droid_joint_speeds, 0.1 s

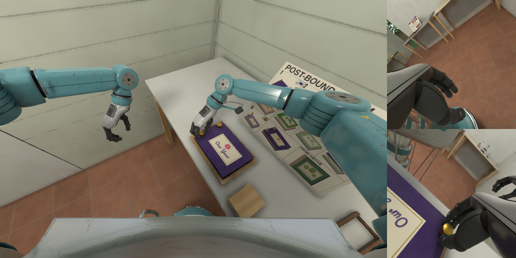R joints 81 21 -90 73 113 -69 -77, 462 -36 885, 0 -1 -100, -52 86 -1, 21, tips 15 29 125, 24 64 126, 7 65 125. L joints 97 38 -107 87 102 -108 -162, 431 288 927, 0 0 -100, 86 -52 0, 33, tips 15 -23 124, 24 -70 125, 7 -71 126. Torso joints 316. Base. Head 0 54. Camera 138 1 1361, 58 0 -81, 0 -100 0

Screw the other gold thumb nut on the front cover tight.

[0.12, 0.53, -0.33, 1.05, -1.02, 1.30, 2.42, 0.91, 0.003, 0.077, -0.019, -0.012, -0.017, -0.013, -0.005, -0.038, -0.008, 0.00, 0.00, 0.00, 0.00, 0.00, 0.00, 0.00, 0.66, 0.000, 0.000, 0.000, 0.000, 0.000, 0.000, 0.000, 0.000, 0.000, 0.000, 0.000, 0.000, 0.00, 0.00, 0.00]
